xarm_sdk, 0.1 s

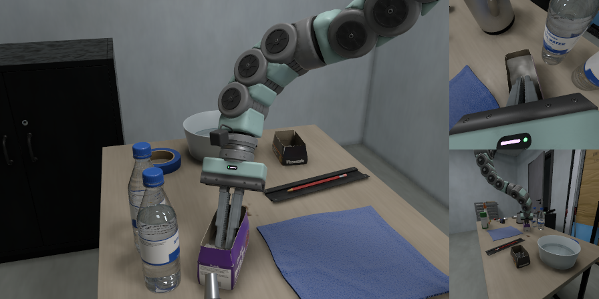R 177 328 814, -50 28 -82, 48 88 0, 7. Base. Camera -414 472 1284, 88 -22 -43, -24 -97 -1
arm.set_servo_cartesian([177.2, 328.2, 814.3, 179.8, -35.1, 151.2])
arm.set_gripper_position(53)
base.move(0.0, 0.0, 0.0)

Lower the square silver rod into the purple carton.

arm.set_servo_cartesian([176.4, 327.4, 814.4, 180.0, -34.9, 151.1])
arm.set_gripper_position(172)
